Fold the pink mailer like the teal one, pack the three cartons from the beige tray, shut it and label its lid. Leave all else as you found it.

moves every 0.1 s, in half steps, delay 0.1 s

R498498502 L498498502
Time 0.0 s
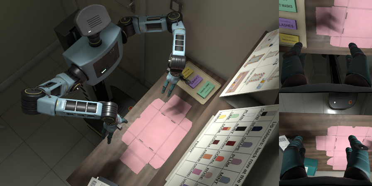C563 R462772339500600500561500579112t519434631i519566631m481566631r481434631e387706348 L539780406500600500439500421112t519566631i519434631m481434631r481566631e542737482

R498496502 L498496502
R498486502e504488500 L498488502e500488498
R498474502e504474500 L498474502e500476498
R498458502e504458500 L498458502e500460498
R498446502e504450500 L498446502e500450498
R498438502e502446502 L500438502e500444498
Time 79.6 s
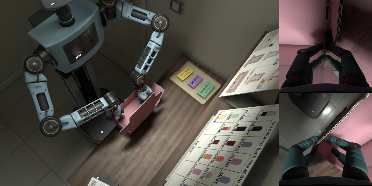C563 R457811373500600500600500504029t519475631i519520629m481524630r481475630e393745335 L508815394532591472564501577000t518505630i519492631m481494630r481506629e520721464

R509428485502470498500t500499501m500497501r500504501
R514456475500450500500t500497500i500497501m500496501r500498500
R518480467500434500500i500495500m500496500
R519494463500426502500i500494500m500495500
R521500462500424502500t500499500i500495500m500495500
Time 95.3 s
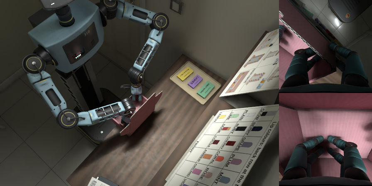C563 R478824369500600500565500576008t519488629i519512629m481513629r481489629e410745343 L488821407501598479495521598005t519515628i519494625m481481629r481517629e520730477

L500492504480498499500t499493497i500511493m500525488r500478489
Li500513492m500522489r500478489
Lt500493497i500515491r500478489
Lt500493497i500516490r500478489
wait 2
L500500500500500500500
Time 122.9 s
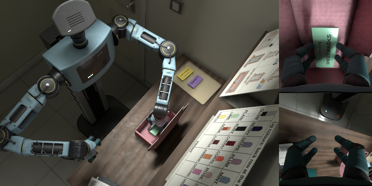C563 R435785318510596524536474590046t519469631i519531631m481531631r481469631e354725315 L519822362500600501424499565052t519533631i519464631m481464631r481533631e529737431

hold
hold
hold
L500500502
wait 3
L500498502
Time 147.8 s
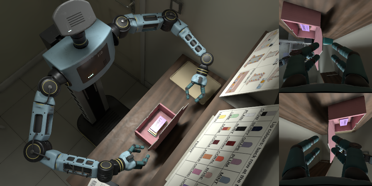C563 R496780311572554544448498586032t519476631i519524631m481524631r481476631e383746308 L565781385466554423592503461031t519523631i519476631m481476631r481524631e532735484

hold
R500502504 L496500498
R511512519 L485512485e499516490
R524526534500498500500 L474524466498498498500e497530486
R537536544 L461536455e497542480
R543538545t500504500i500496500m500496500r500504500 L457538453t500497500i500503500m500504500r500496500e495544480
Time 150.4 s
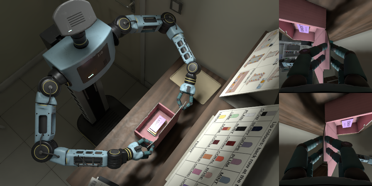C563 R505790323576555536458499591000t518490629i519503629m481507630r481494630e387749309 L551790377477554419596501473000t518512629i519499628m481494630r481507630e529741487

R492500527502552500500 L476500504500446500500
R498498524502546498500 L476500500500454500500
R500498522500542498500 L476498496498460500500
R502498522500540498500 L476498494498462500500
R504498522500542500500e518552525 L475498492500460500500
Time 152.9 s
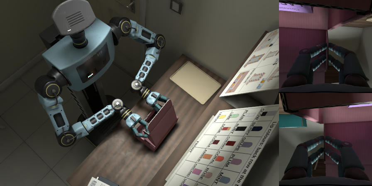C563 R502795340572517433569496572000t519491629i519504630m481503629r481491631e399780335 L532795376582517445555505583000t519511629i519498629m481497630r481510631e516770475

R482532503470486478500 L491528517486512467500
R484524497477488486500 L497522516492512474500
R488516497 L501514512497508484500
R494508498494496498500
Rt500518491r500535475 Lt500483492i500528479r500465475
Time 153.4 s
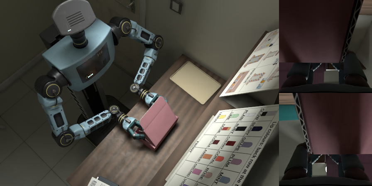C563 R498800340578492438563499578000t519491629i519504630m481504629r481492630e396780334 L530800379578492438562502578000t519511629i519498629m481496630r481509631e514772477

hold
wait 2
Lt500491497i500516491m500515492r500481490
Lt500500499i500500499m500501500r500501500
Lt500502500i500498500m500498500r500502500
Lt500504500i500496500m500496500r500504500
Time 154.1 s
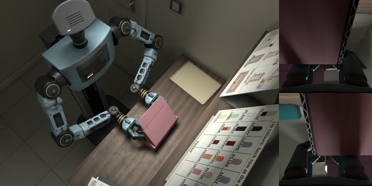C563 R498800340578491438562499578000t519491629i519504629m481505630r481492630e396780334 L530800379578491438562501578000t519512629i519496629m481495631r481510631e514772477

Lt500504500r500504500
Lt500502500r500503500
Lt500499500i500493500m500493500r500503500
L498498500t500500501i500492501m500492500r500503500
L489498509t500501501i500492501
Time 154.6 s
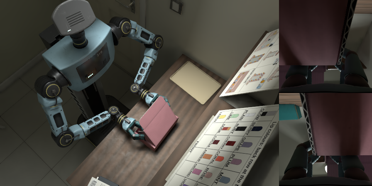C563 R498800340578491438562499578000t519491629i519504629m481505630r481492630e396780334 L531800379578491438562500578010t519515630i519489630m481487630r481515631e514772477

L470498524t500502501i500495501
L447498548t500513501i500485501m500487501r500512500
L427496571502500502500t500522501i500477501m500478501r500521500e489496539
L456490589507500512500r500519500
L519478597518500527500
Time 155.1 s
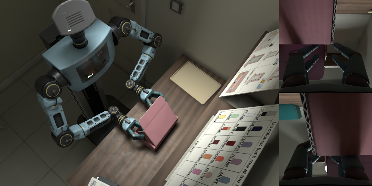C563 R498800340578491438562499578000t519491629i519504629m481505630r481492630e396780334 L522800387578493438562500578045t519531631i519470631m481471632r481530631e513772481

L586464582520500553500
L626448547512498581500
Ri500470477m500474483r500534475 L625436509499490604500
L605428479490482615500
L579422460486472617500
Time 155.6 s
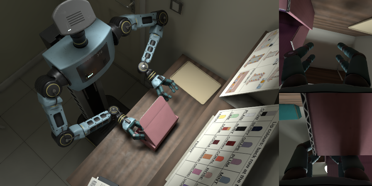C563 R498800340578491438562499578000t519491629i519504629m481505630r481492630e396780334 L541792399572536440555524580059t519538631i519462631m481463631r481538631e520748499

L559414454488464617500
L543410449492454615500
L522406440498446612500e552498408
L501408430503434604500e559506362
L480414417510418590500
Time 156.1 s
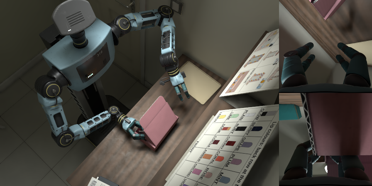C563 R498800340578491438562499578000t519491629i519504629m481505630r481492630e396780334 L553775389539580454491553584059t519538631i519462631m481463631r481538631e528737493

L464426412519408571500
L456444417525412548500
L461462434524430528500
L473480462517458511500
Rr500535474
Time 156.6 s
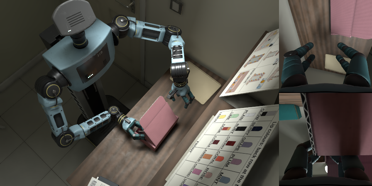C563 R498800340578491438562499579000t519491629i519504629m481505630r481492630e396780334 L546762373519597483427525564059t519538631i519462631m481463631r481538631e536736457

hold
hold
Ri500470476r500534475 L498500502498500500500
hold
hold
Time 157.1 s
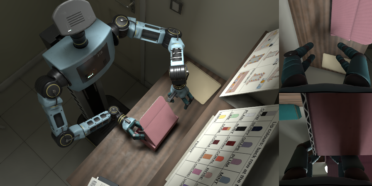C563 R498800340578491438562499579000t519491629i519504629m481505630r481492630e396780334 L545762372519597485424524560059t519538631i519462631m481463631r481538631e535736452

L475500488502500502500e499492486
L450502473e498482472
L423502459504500504500e495476454
L408504452504500506500e492472448
L403510455e488480445
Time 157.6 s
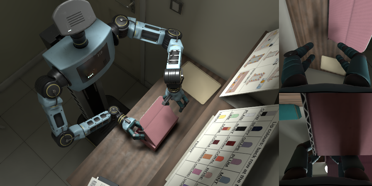C563 R498800340578491438562499579000t519491629i519504629m481505630r481492630e396780334 L537762367518597486424522561059t519538631i519462631m481463631r481538631e535733448

L405516460502500504500e484494445
L420520471
Rr500535474 L437522482500500504500
R498502500 L454526497507500510500e493504482
L466532508511500517500e497498492
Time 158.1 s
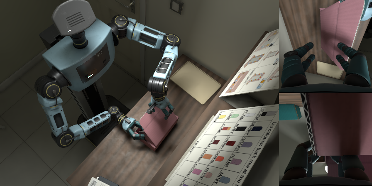C563 R498800340578491438562499579000t519491629i519504629m481505630r481492630e396780334 L520766360515598488423519561059t519538631i519462631m481463631r481538631e532732438

L475538516518500523500e498500494
L481544515520500527500
L485548513522500527500t500501500
L489556511522500527500t500502500r500502500
L494560506522502529500t500503500r500503500
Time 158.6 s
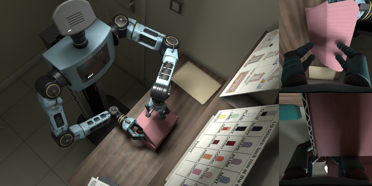C563 R498801340578491438562499579000t519491629i519504629m481505630r481493630e396780334 L515774363498600502421498562058t519536631i519462631m481463631r481536631e531733436

L498562504522502527500
L502554502509500513500
L502542500495500492500t500496501i500505500m500505500r500496501
L502530500482500475500
L502520502476500470500t500495500i500505500m500505500r500495500
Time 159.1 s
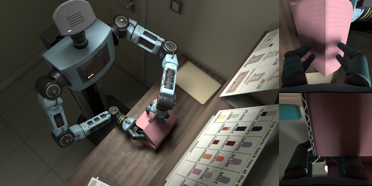C563 R498801340578491438562499578000t519491629i519504629m481505630r481493630e396780334 L515785363490599508422487561055t519536631i519465631m481466631r481536631e529739434

L502512502480500477500t500501500i500505500m500505500r500501500
L500508502489500487500t500497499i500504499m500504499r500496499
Lt500494499i500508498m500508498r500491499
hold
Lt500494500i500507499m500507499r500491499
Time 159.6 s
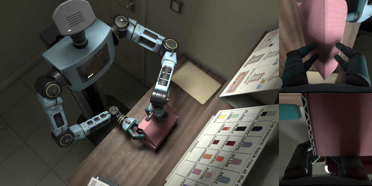C563 R498801340578491438562499578000t519491629i519504629m481505630r481493630e396780334 L515787363500600500422500562045t519532631i519471630m481471630r481532631e530739437

Lm500507499
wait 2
Rt500514493i500474481m500479488r500529481
Rt500506498i500489494m500492496r500512494 Li500506499
Rt500499500i500501500m500501500r500499500
Rt500497500i500503500m500503500r500497500
Rt500495500i500504500m500504500r500496500
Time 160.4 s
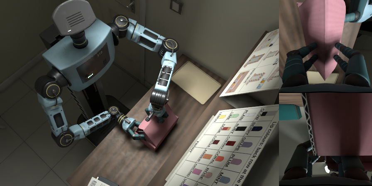C563 R498801340578491438562499578000t519490630i519505630m481506630r481491630e396780334 L515787363500600500422500562043t519531631i519472630m481472630r481530631e531739437

Rt500493500i500510500m500509500r500493500
Rt500495501i500509501m500510501
Rt500498501i500507501m500507501
R496500502m500505501
R483498511
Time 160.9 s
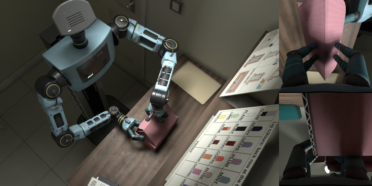C563 R498801340578492438562500578017t519483631i519516631m481517631r481484631e396780334 L515787363500600500422500562043t519531631i519472630m481472630r481530631e531739437

R462498525
R433496541500500502500
R411494548502500504500
R408484500513500513500e428472467
R421472437528500524500t500504500i500496500m500495500r500504500e415436434 L500502502498500498500
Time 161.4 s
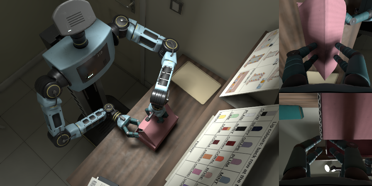C563 R489801346578493438562500578017t519483631i519516631m481519631r481483631e389780334 L515787363500600500422500562043t519531631i519472630m481472630r481531631e531739437

R456466383554500528500e420406411 L500508502491500489500
R495466366580502527500t500504500i500496500m500494499r500504500e438394414 L498516502483500479500r500495499
R528470380600508521500t500504500i500496500m500494499r500504500e471404428 L492524507474500468500
R546472405611514516500t500504500i500496500m500495500r500504500e502420442 L491528511469500462500
R549476430615522516500t500505500i500496500m500496500r500504500 L487530513469500462500t500497499i500502500m500503500r500495500
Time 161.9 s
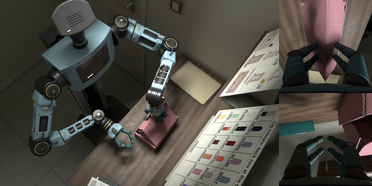C563 R481796325576532443564480574008t519488631i519512631m481513631r481488631e375763319 L515788363510599492422512561040t519530631i519474630m481474630r481529630e531740440

R547476449616532518500t500505500i500496500m500496500r500504500 L487530515469500464500
R540476467612540524500t500505500i500496500m500495500r500504500 L485532515472500466500e502514522
R533478482610546530500i500496500r500504500 L485532515474500470500i500502500
R526480494605550539500t500502499i500497499m500498499r500502499 L485532513478500471500m500504499r500498500
R518484505599554543500t500504498i500494497m500495498r500505498 L487530513480500475500i500503499
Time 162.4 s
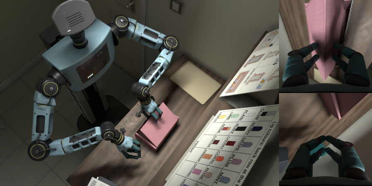C563 R491792314554581478584448515000t519494631i519508632m481507631r481493631e388754311 L512795365537588471431547555038t519528630i519474630m481474630r481527630e532744446

R515488511594560550500i500494497r500505498 L489528511482500477500
R509492515588562552500m500495498 L491526509483500479500
R505494518576556551500 L492518507
R503496518561546544500 Li500502500m500503499
R501498512538530529500 L496502504509502511500t500499500i500501500m500501500r500499500
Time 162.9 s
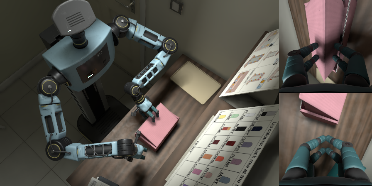C563 R493791316523595519590486458000t519495631i519507631m481506631r481493631e405754313 L510800366549579462438561549037t519528630i519475630m481475630r481527630e531748446

L496498504522500529500t500501500i500499500m500499500r500501500
Ri500495498 L494494504533500542500t500503500i500497500m500497500r500503500
L494494506537500548500t500505500i500496500m500496500r500504500e503482488
Rt500503499 L492498507540500551500i500493500m500493500r500505500
L494502506542500553500t500503501i500493501m500493501
